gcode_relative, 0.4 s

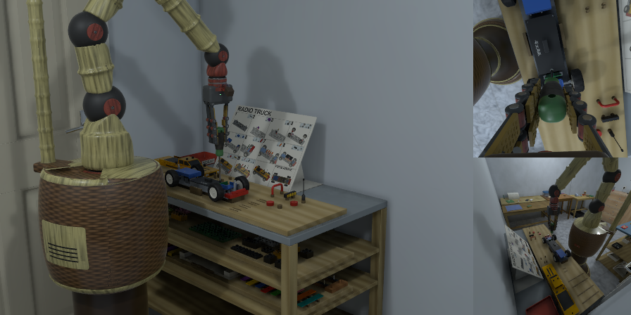R 390 -192 229, 0 -1 -100, 87 -48 0, 31. Camera -1469 -1260 697, 85 46 -25, 47 -88 -1

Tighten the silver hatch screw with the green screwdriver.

G91 G1 X1.4 Y-0.4 Z-0.2 A-0.1 B-0.2 C-50.7 S0.5
